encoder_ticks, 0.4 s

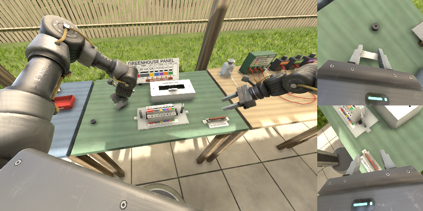R joints 102 38 -120 83 -34 37 -119, 611 -201 1000, 1 64 -77, 100 -1 1, 56. L joints 105 27 -139 105 -73 -23 48, 555 407 922, 31 52 -79, 86 -51 0, 44. Torso joints 760. Base. Head 16 49. Camera 125 21 1453, 63 18 -75, 28 -96 0
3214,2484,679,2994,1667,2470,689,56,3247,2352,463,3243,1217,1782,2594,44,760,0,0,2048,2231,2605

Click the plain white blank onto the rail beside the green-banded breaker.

3210,2483,678,2992,1669,2469,687,56,3303,2343,484,3331,1233,1746,2509,34,763,0,0,2048,2229,2605
